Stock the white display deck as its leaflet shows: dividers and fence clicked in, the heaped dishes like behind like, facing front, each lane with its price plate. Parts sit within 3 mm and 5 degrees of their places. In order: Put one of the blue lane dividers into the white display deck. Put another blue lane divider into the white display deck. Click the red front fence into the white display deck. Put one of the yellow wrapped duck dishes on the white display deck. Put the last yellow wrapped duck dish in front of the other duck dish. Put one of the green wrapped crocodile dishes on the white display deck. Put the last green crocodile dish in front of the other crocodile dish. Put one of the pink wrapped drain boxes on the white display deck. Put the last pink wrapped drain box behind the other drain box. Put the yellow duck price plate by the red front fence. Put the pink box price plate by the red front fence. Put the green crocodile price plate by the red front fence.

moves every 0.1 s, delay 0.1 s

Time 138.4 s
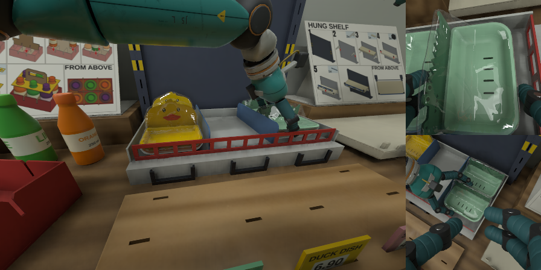C526 R575472320460582540572501569023t500480645i512519646m488520646e636460243 L547531333556577530516525405094t500556646i512443647m488447647e445483287 E491526

Lt500504499
L500496498i500502500
L500486498t500505499
L501477498500500500500t500505499
L500473499t500502500
L500472500t500499500m500497500
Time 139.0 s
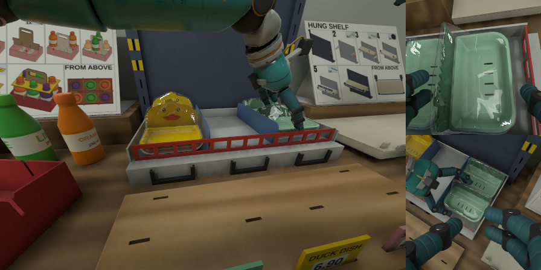C526 R575472320460582540572501569023t500480645i512519646m488520646e636460243 L547523332556577530516525404098t500561645i512445647m488447647e445479288 E491526

L500471500t500497500
L501469497t500497500i500499500
L501466495t500497500
L501468494
L500475496
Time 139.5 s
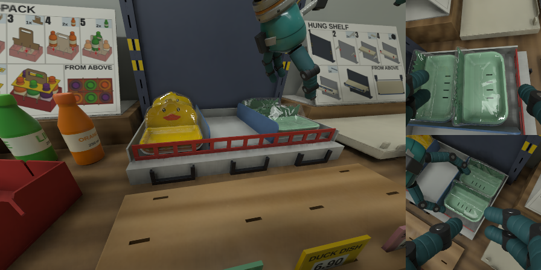C526 R575472320460582540572501569023t500480645i512519646m488520646e636460243 L548506330556577530516525405096t500558645i512444647m488445647e445469289 E491526

L500484497
L501493499
hold
hold
hold
L489501495499495501500t500508500i500491500m500491500
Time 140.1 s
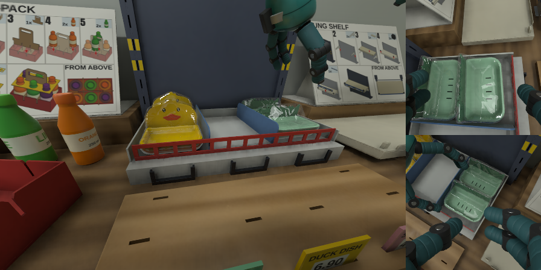C526 R575472320460582540572501569023t500480645i512519646m488520646e636460243 L548502330556578530516525405095t500557645i512444647m488445647e445467289 E491526

L477500491499490502500t500512500i500488500m500487500
L466500488499486502500m500489500
L461500485498483502500
L459500484497482503500
L459500484497482503500i500499500
